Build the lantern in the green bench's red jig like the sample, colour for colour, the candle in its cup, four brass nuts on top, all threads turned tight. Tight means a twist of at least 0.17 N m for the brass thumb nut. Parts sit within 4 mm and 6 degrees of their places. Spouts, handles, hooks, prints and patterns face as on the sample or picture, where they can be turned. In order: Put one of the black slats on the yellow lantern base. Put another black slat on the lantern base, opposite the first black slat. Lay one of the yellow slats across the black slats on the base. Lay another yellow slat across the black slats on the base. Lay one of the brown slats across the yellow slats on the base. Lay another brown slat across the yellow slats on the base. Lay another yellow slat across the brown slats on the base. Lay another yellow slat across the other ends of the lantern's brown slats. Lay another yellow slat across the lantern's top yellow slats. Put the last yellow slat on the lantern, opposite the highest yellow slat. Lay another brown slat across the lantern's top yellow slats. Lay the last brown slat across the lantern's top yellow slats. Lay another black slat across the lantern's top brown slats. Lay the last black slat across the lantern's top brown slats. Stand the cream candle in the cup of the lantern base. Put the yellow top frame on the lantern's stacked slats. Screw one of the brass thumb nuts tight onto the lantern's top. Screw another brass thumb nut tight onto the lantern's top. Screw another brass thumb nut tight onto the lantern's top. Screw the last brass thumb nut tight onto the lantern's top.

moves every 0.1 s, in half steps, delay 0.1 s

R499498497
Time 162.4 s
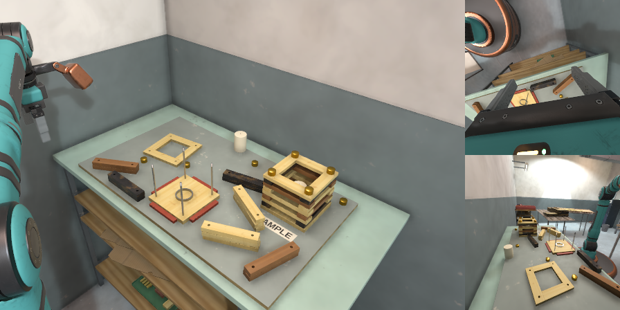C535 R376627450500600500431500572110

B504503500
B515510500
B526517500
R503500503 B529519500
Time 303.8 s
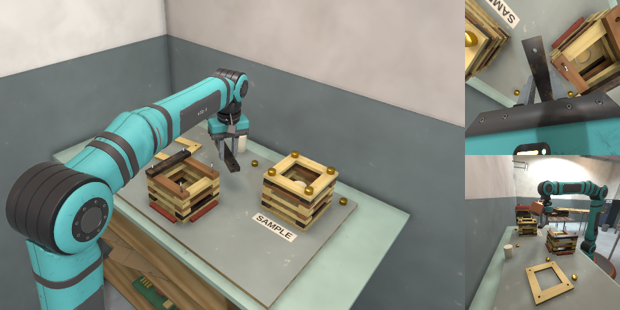C535 R501659470500600500404500471028

R466484471500542500500
R466484471500544500500
R466484471500544500500
R466486471500544500500
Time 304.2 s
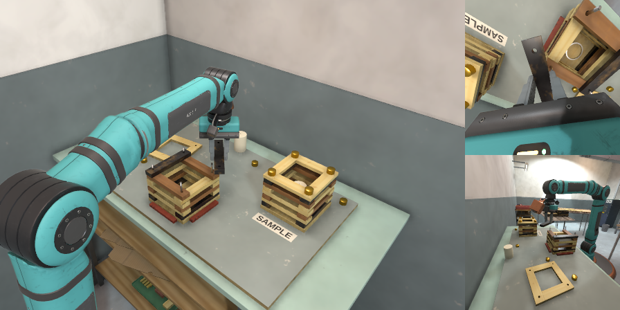C535 R494657465500600500400500498028

R465484473500542500500
R465486473500542500500
R465486473500542500500
R466486471500544500500
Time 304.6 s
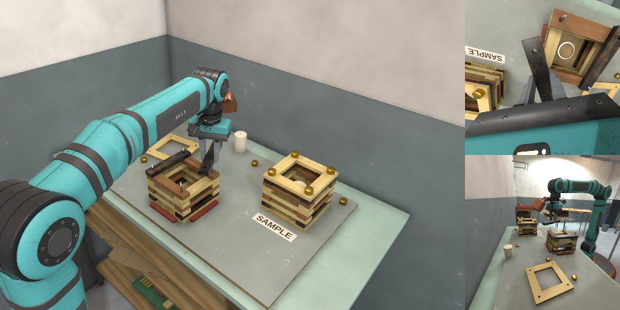C535 R488655460500600500403500525028

R466488471500544500500
R466492471500542500500
R467498473500540500500
R472504477500534500500
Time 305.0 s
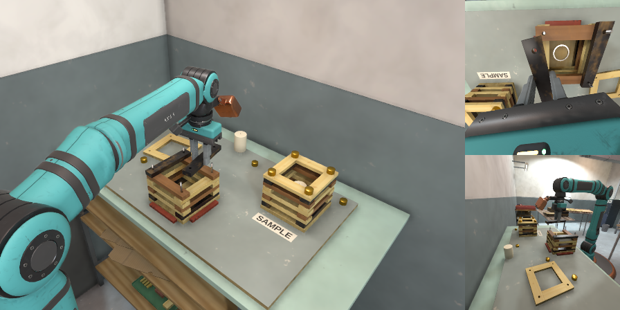C535 R482653456500600500414500551028

R479514482500526500500
R486518486500518500500
R492518493
R497512497
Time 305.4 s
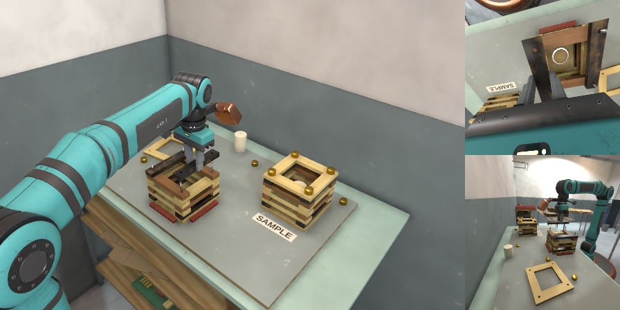C535 R478657453500600500424500565028

R499506497
hold
hold
hold
hold
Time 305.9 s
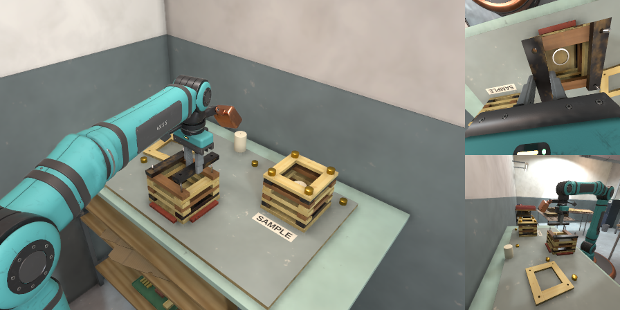C535 R478658453500600500424500565028

R501504498
R501512498500502500500
R499518497
R499520497
R499526497
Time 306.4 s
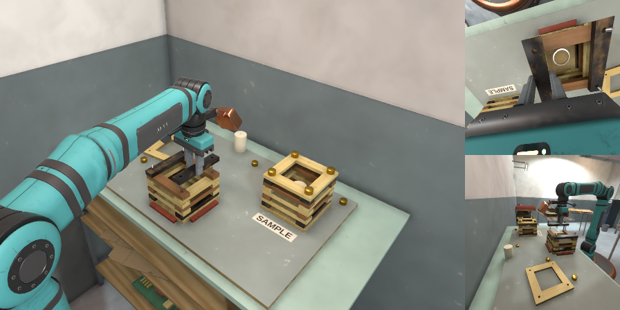C535 R478660453500600500424500565028

R501532498
R501534498
R499532497
R499524497
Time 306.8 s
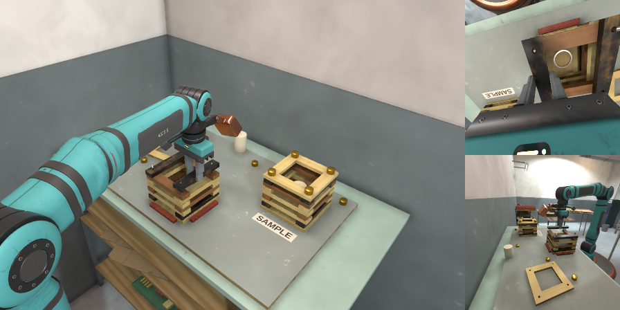C535 R478666453500600500424500565028

R499516497
hold
hold
hold
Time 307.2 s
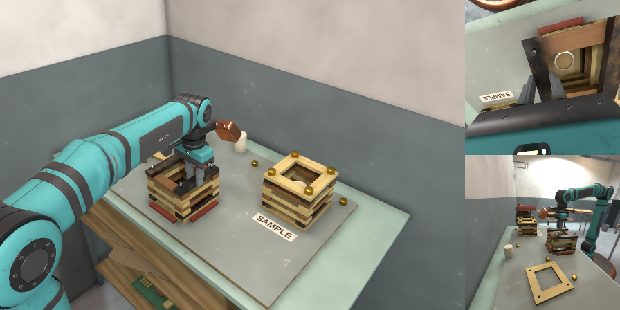C535 R478669453500600500424500565028

hold
R499498497500500500513
hold
hold
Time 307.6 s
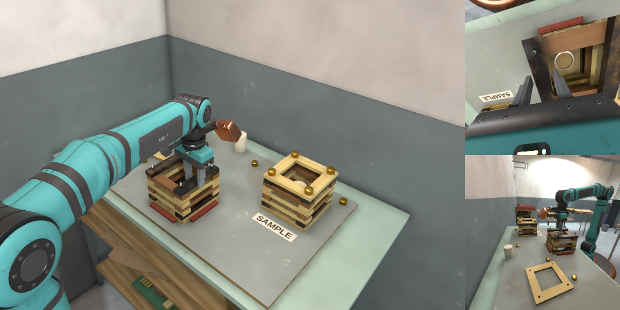C535 R478670453500600500424500565041

hold
R501490498
R501474498
R504452508500504500518
R512432527500512500500
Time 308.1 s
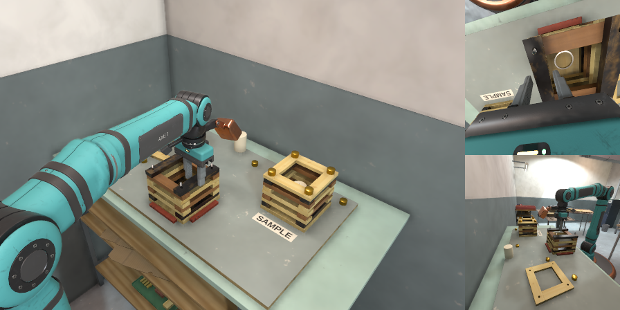C535 R478667453500600500424500565042

R521432554500524500500
R532452577500534500500
R538476592500540500500
R539496599500544500500
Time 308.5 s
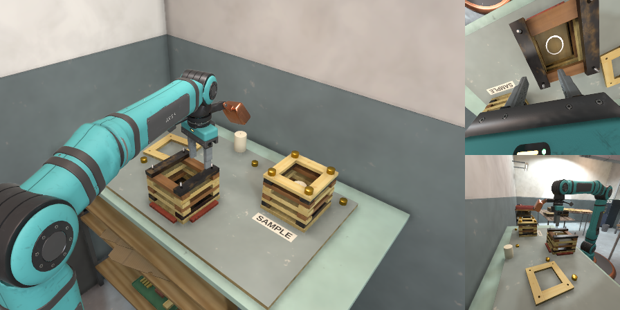C535 R482657463500600500436500577059

R541504601500544500500
R541508599501544498500
R541510599501544498500
R540510597500544500500
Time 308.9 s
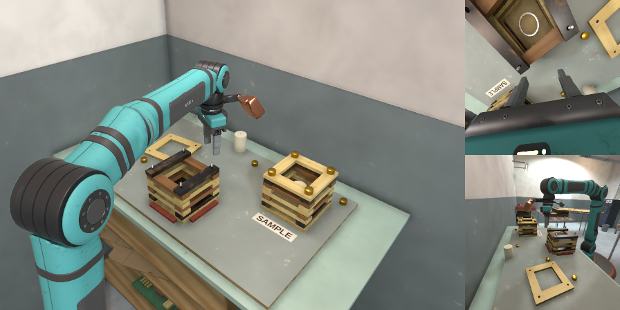C535 R490658482500600500459500591059

R539510599500544500500
R542510598500544500500
R541510599501544498500
R542510598503544499500
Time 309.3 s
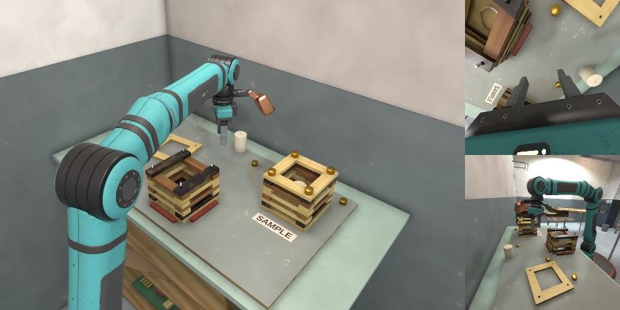C535 R497660501500600499487501599059

R539510599502544501500
R540510597502544501500
R540514597500542500500
R539516594500540500500
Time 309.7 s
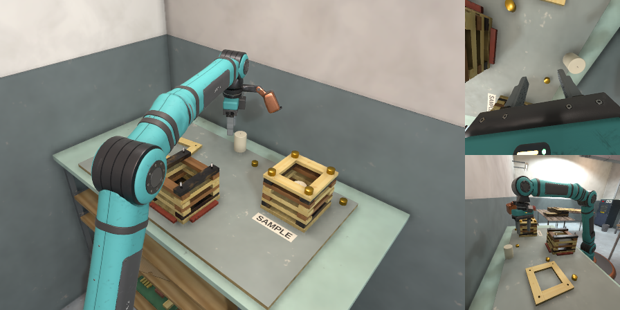C535 R505662519500600500515500599059

R536518585500538500500
R530522572500532500500
R524524553500526500500
R515526535502516501500
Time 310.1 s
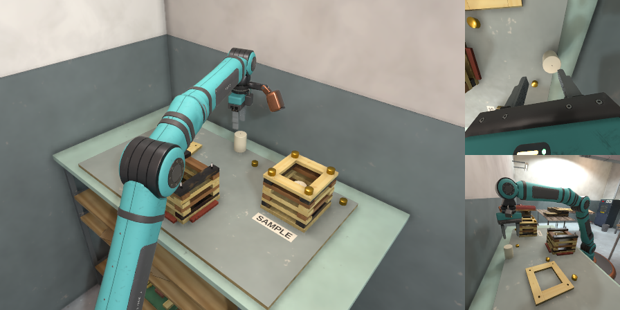C535 R511666535500600499537501593059

R510524520503510499500
R504516508
hold
R499502497500500500500
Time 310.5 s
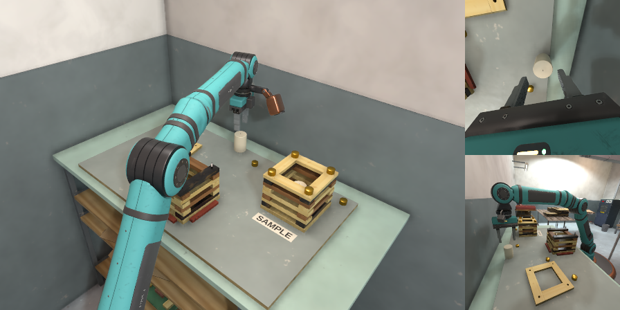C535 R513671539500600500543500590059

hold
hold
R501514498
R501532498
R501550498
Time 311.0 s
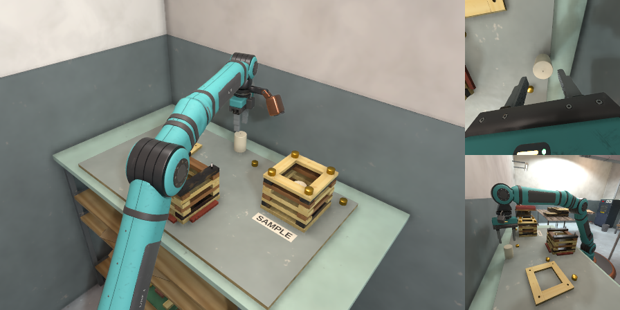C535 R513672539500600500543500590059

R501554498
R501546496
R501530496
R501514496
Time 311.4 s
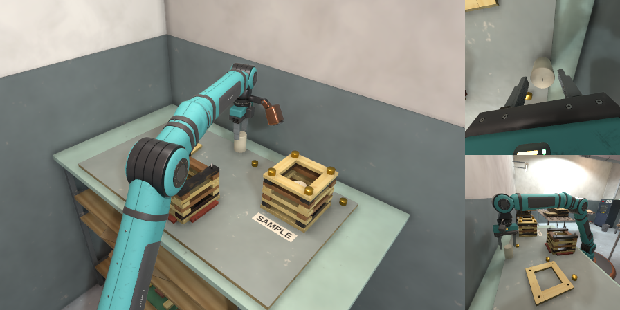C535 R513682539500600500543500590059

hold
R499498497
R499496497500500500496
hold
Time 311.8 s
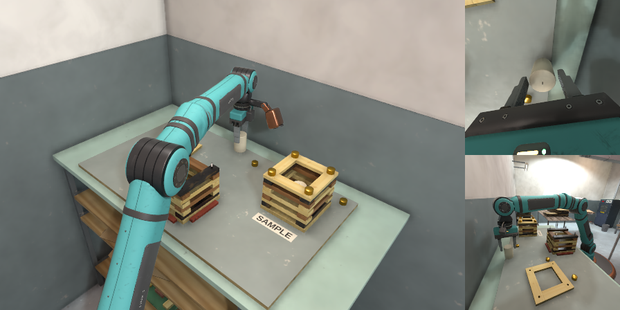C535 R513684539500600500543500590056

R501496498500500500496
hold
R501498498500500500496
hold
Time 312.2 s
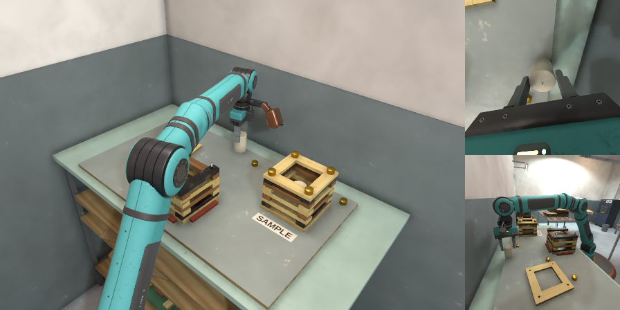C535 R513684539500600500543500590047

R499496497500500500496
hold
R499496497500500500496
hold
hold
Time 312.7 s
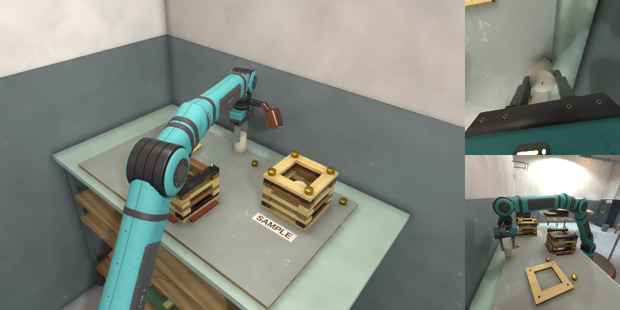C535 R513684539500600499543500590046

hold
hold
R501494496
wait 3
R499480497
R498460495502498501500
R490430481502492501500
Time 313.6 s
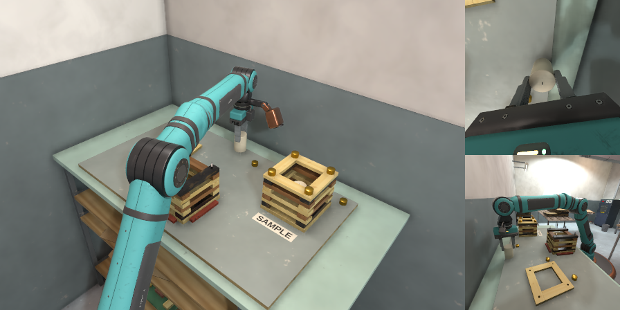C535 R513683539500600499543500590046

R480410465500484500500
R466406441500472500500
R455418425500464500500
R448438414500458500500
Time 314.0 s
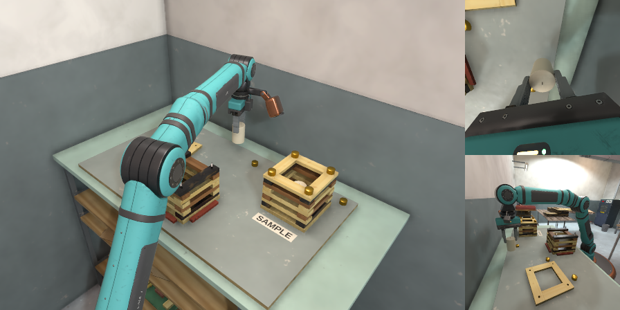C535 R510670534500600500535500594046

R447450411500458500500
R447462411500456500500
R447466409500456500500
R447468409500456500500
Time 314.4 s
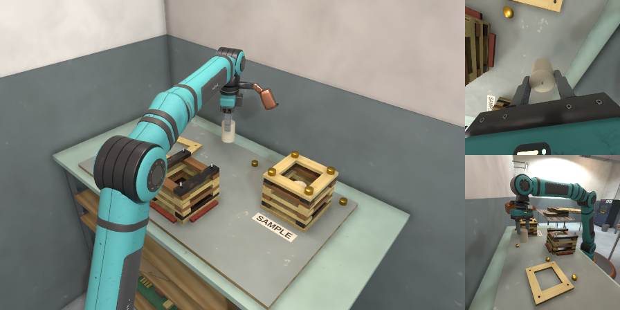C535 R500660518500600500508500600046

R447466409500456500500
R447468411500456500500
R447468411500456500500
R447468411500456500500
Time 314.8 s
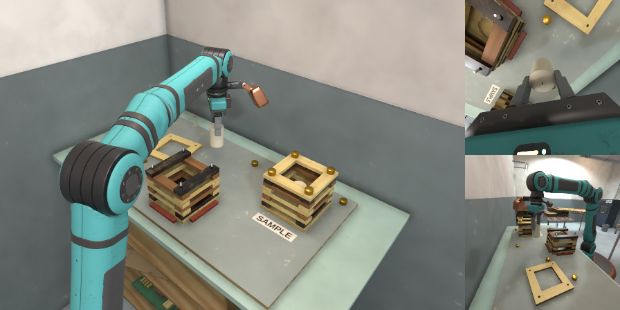C535 R491655502501600500480500598046

R449468410499458502500
R447468409499458502500
R447468411500456500500
R448472414500456500500
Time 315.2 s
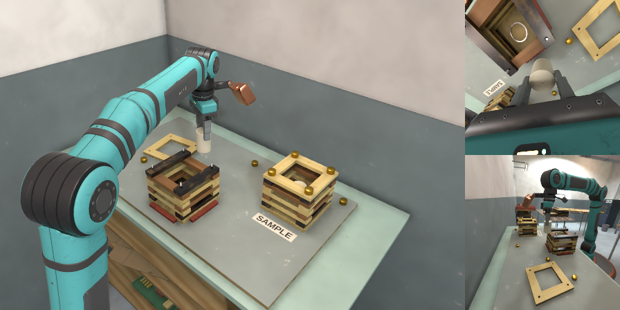C535 R481650486500600500454500589046

R451476417500458500500
R456486425499464502500
R463492436500470500500
R472504452500478500500
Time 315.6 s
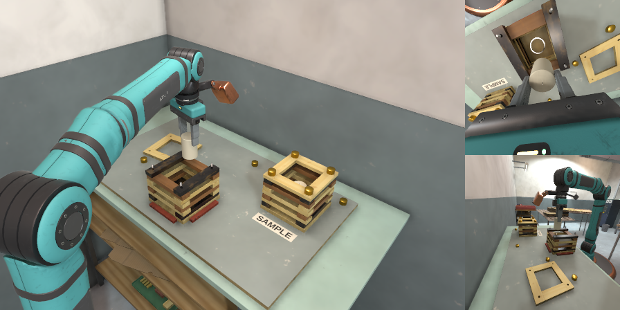C535 R472646471500600500432500573046

R482512468500486500500
R491514482
R496512492
hold
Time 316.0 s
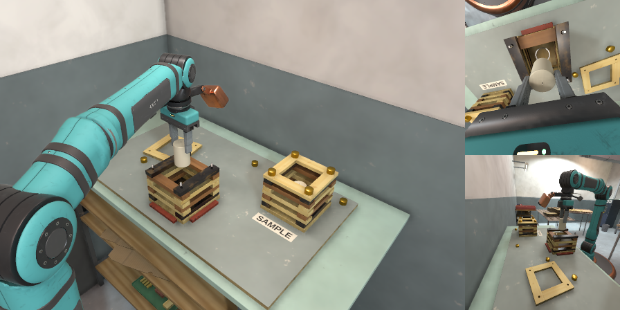C535 R468649465501600500424501565046

hold
hold
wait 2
R501512498
R501530498502498501500
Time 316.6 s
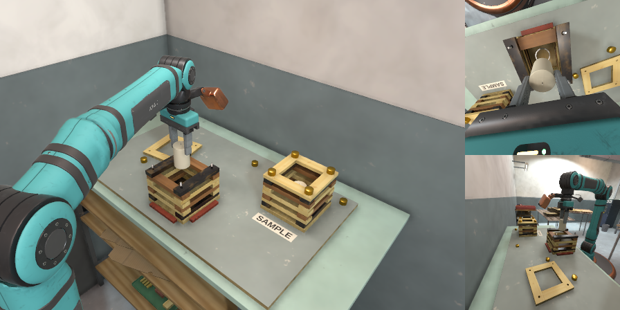C535 R468650465500600500424500565046

R501558498
R501576498
R499590496
R499592496
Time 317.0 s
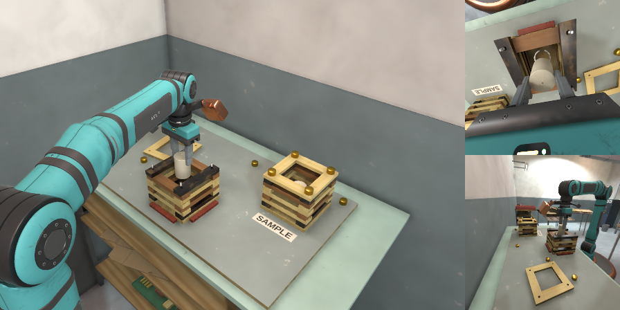C535 R468663465500600500424500565046

R499580496
R501562498
R501542498
R501528498
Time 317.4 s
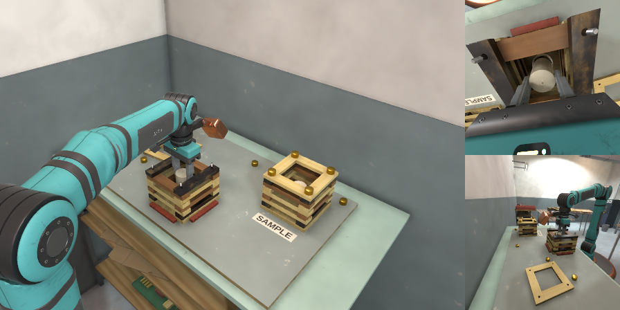C535 R468676465500600500424500565046

R499518497
R499512497
R499506497
hold
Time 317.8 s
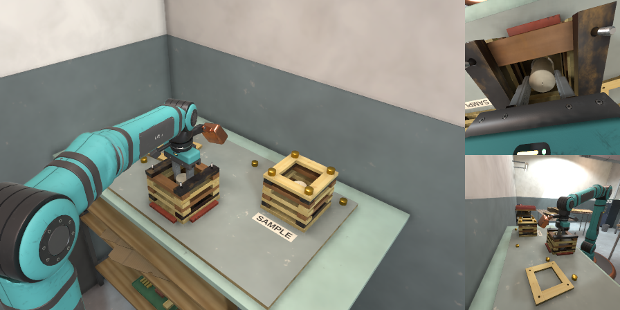C535 R468680465500600500424500565046

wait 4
R501498498
hold
hold
R501500498500500500510
R501500498500500500509
hold
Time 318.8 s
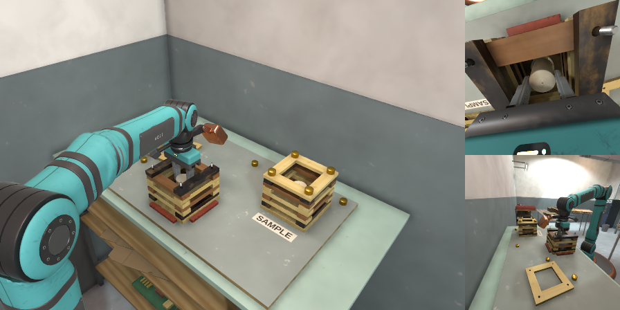C535 R468680465500600500424500565053

hold
R499488497
R499474497
R499448497
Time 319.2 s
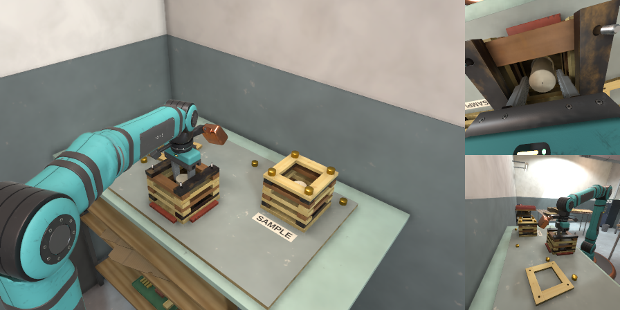C535 R468680465500600500424500565055

R499420497
R499398504500500500496
R498386516
R496398541500496500496
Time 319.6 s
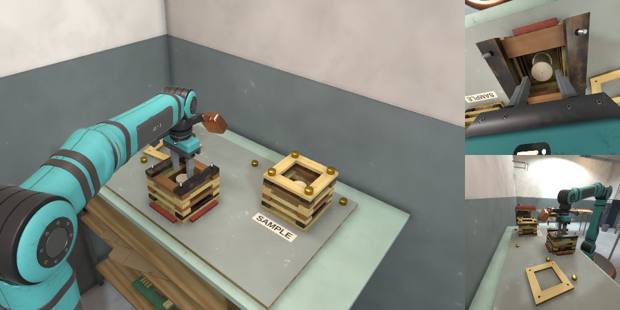C535 R468668465500600500424500565051

R491426573500494500500
R489464598500492500500
R486500612500490500500
R486528612500490500500
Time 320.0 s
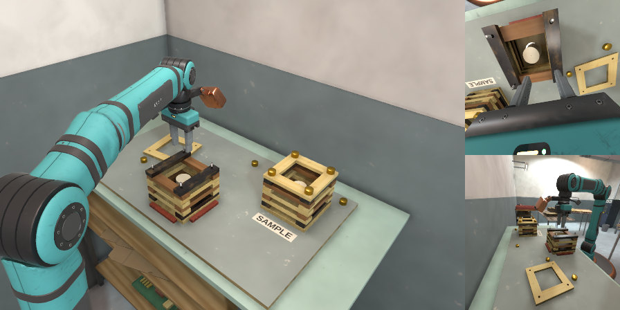C535 R466653479500600500421500562047

R487544610500490500500
R487552608500492500497
R486556605502492501500
R487560602502492501500
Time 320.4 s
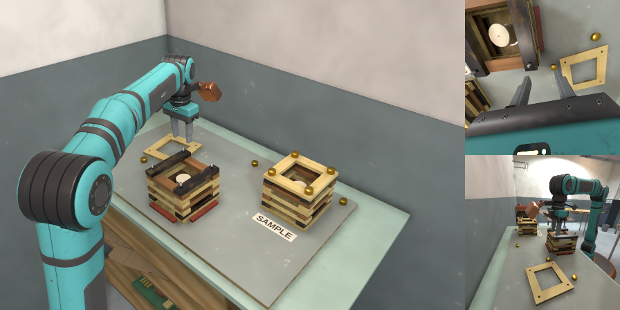C535 R464660498501600500418501558045

R489562598502490501500
R489566590502492501500
R490568575502494501500
R494560553500496500500
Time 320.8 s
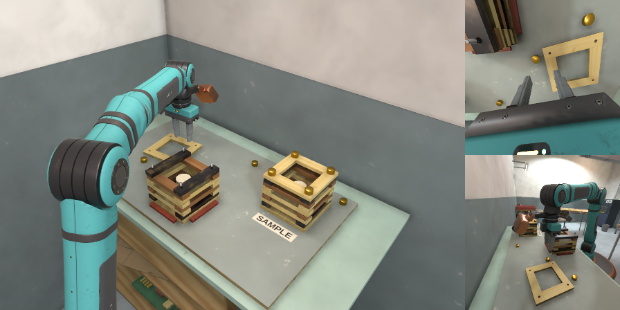C535 R462672516500600500415500553044

R496550530
R497534514
R499520502
R501510498
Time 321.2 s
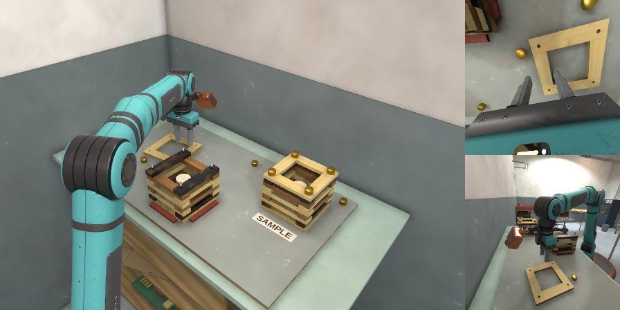C535 R461682524500600499414501551044

hold
R499498497
hold
hold
hold
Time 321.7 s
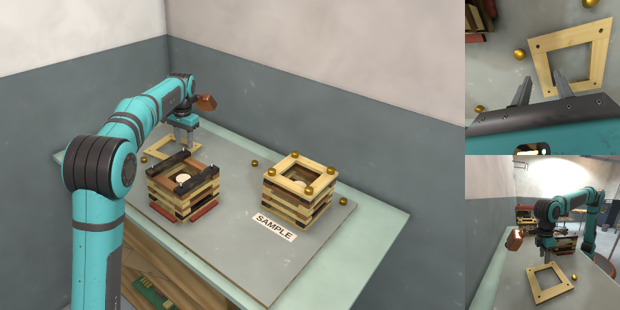C535 R461684524500600500414500551044

R501514498
R501532498
R500550500
R498554499
R499546497
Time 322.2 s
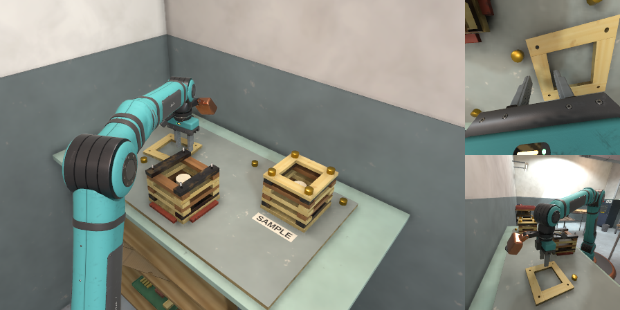C535 R461689524500600500414500551044

R499530497
R499514496
hold
R501498498
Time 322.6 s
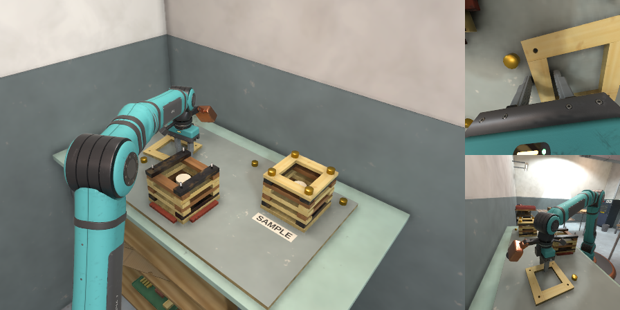C535 R461696524500600500414500551044

R501496498502500501494
hold
R499496497500500500494
hold
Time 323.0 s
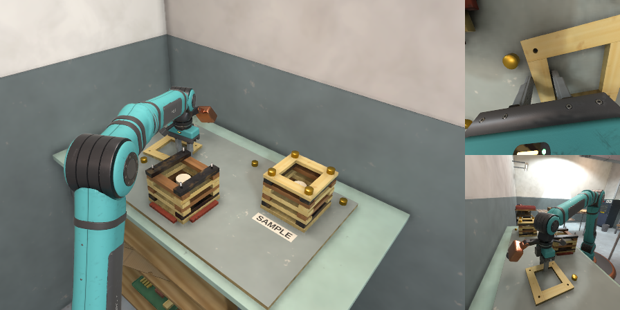C535 R461696524500600500414500551038

R501496498500500500494
hold
R501496498500500500494
hold
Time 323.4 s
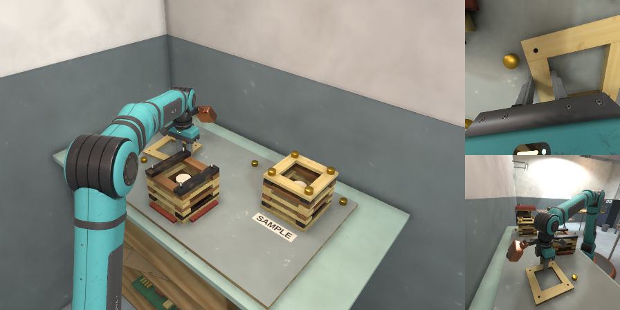C535 R461696524500600500414500551032

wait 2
R499480496
R499458496
R502422494502498501500
R503394492502494501500
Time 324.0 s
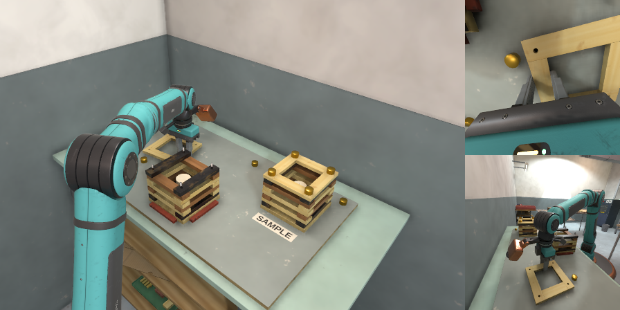C535 R461692524500600500414500551032

R505374485502488501500
R508370477500482500500
R513382464500474500500
R517398453500464500500
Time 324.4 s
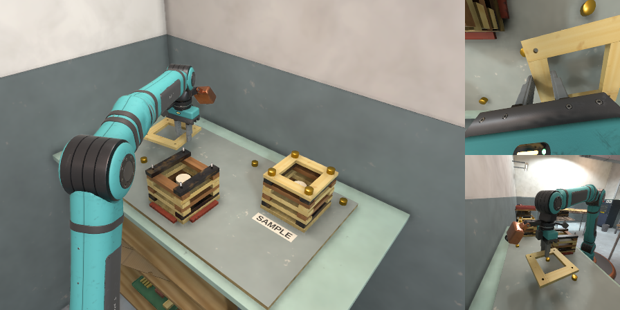C535 R462673522500600500411500545032

R519426445500458500500
R522450444499456502500
R523474442499456502500
R521486442500456500500
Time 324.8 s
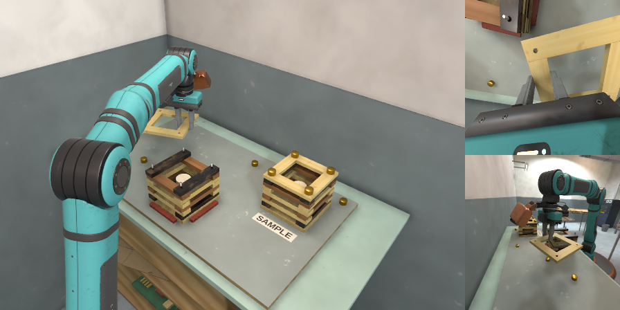C535 R465659513500600500402500522032

R521490442500456500500
R521492442500456500500
R522492444500456500500
R521494442500456500500
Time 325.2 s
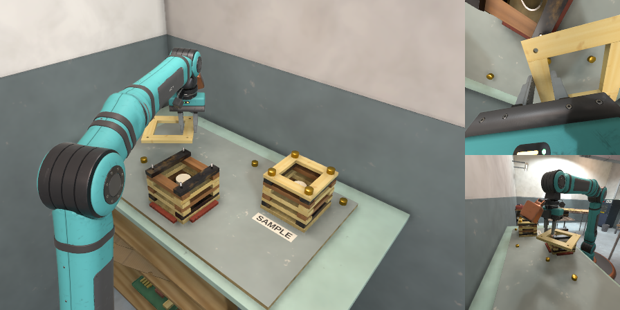C535 R469657503500600500400500493032

R521492442500456500500
R521492442499456502500
R521492442499456502500
R522492444499456502500
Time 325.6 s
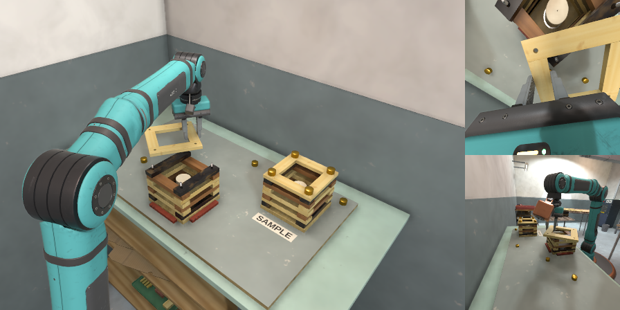C535 R473656493500600500406500465032

R523492442500456500500
R520494443500456500500
R519496445500458500500
R517498453499464502500
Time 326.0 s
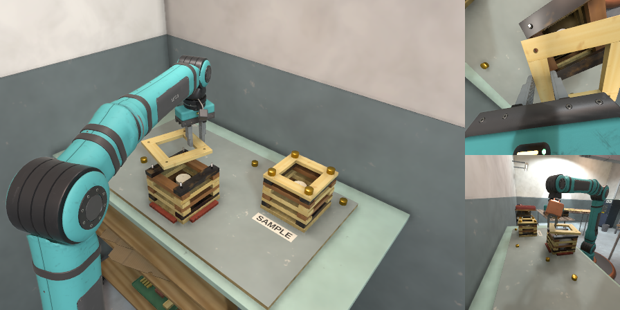C535 R477656483500600500420500440032

R513502462499472502500
R509506474500480500500
R506508483
R503506491500496500500
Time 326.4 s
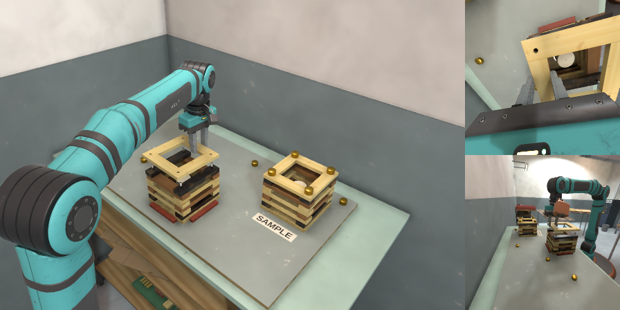C535 R479657476500600500434500425032

hold
R499500497
R499498497
hold
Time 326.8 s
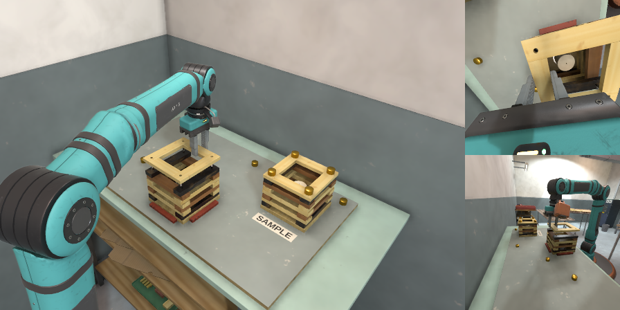C535 R480658475500600500435500424032

hold
R501504496
R501514496
R501520498
R499520497
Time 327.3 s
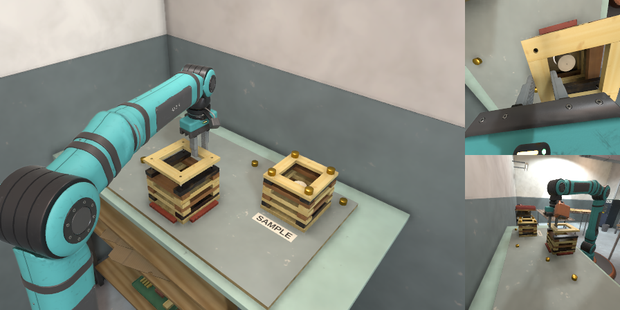C535 R480660475500600500435500424032

R499520497
R499520496
R499518496
R501516498
